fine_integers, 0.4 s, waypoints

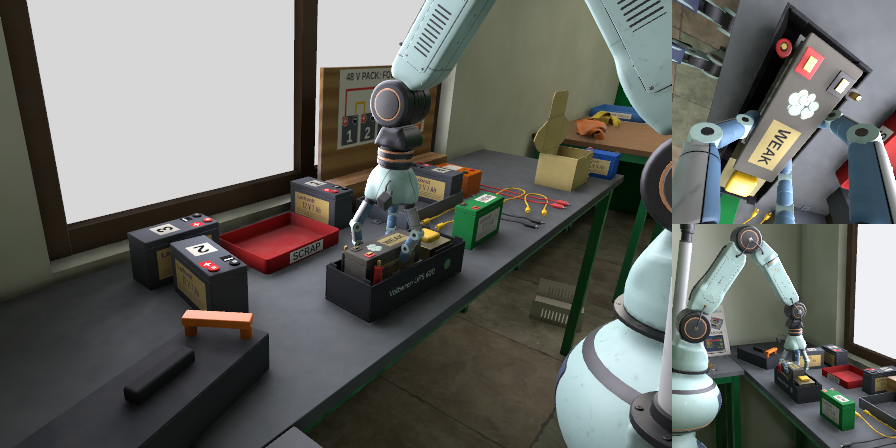R 385 49 89, 1 1 -100, 100 9 1, 64, tips 0 -38 148, 34 23 147, -35 22 147. Base. Camera -141 639 438, 69 -62 -37, -65 -76 4
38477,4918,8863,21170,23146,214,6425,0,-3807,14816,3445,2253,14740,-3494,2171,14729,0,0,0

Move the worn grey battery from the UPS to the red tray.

38377,4948,22844,21162,23152,199,4929,0,46,13149,1965,-527,13905,-1995,-489,13906,4,1,0
